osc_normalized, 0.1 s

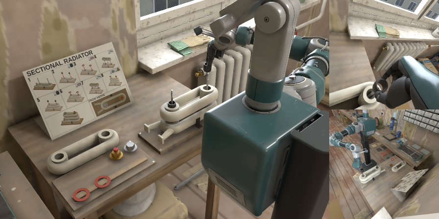R 573 -401 241, 14 14 -98, 73 -69 0, 17, tips 15 23 124, 15 66 125, 7 45 63, -10 42 56, -22 42 51. Base. Camera -291 550 941, 62 -52 -59, -65 -76 -1

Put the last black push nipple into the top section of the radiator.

[0.001, -0.005, 0.003, 0.000, 0.000, 0.000, 0.96, 0.000, 0.000, 0.000, 0.000, 0.000, 0.000, 0.000, 0.000, 0.000, 0.000, 0.000, 0.000, 0.000, 0.000, 0.000, 0.000, 0.000, 0.000]
